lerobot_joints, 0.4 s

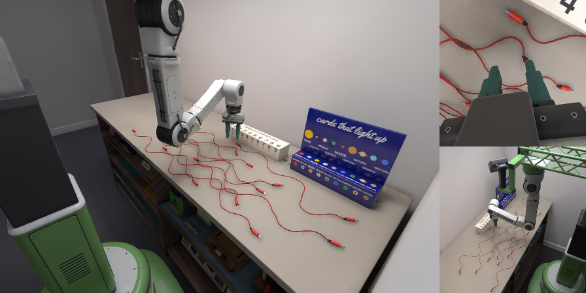R joints -19 -7 4 120 1 -113 -19, 649 16 84, 0 0 -100, 57 -82 0, 37. Torso joints 585. Base. Camera -29 -679 576, 57 66 -50, 76 -65 0
{"j1.pos": -19.2, "j2.pos": -6.7, "j3.pos": 4.2, "j4.pos": 119.8, "j5.pos": 0.6, "j6.pos": -113.1, "j7.pos": -19.5, "grip.pos": 39, "t1.pos": 585.5, "forward.pos": 0.0, "left.pos": 0.0, "turn_left.pos": 0.0}

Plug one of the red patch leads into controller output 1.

{"j1.pos": -20.4, "j2.pos": -4.1, "j3.pos": 5.1, "j4.pos": 116.3, "j5.pos": 0.4, "j6.pos": -112.2, "j7.pos": -36.8, "grip.pos": 16, "t1.pos": 585.5, "forward.pos": 0.0, "left.pos": 0.0, "turn_left.pos": 0.0}
